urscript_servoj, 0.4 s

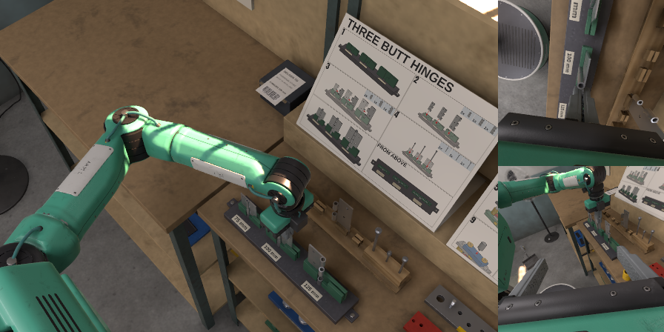R joints 14 46 25 137 -64 87 -17, 374 -251 315, 22 90 -38, 96 -26 -5, 110. L joints 76 33 -76 105 -100 99 162, 558 115 110, 0 0 -100, 100 5 0, 1. Torso joints 636. Base. Camera 174 -311 1227, 32 46 -83, 77 -64 -5
servoj([0.2403, 0.7994, 0.4423, 2.3950, -1.1098, 1.5101, -0.2942]) # right
rq_move(0) # right
servoj([1.3241, 0.5761, -1.3256, 1.8251, -1.7488, 1.7232, 2.8267]) # left
rq_move(252) # left
set_torso([0.636])
set_base([0.000, 0.000, 0.0000])

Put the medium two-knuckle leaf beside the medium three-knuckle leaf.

servoj([1.3232, 0.5764, -1.3264, 1.8231, -1.7492, 1.7232, 2.8239]) # left
rq_move(208) # left
set_base([0.000, 0.000, -0.0002])
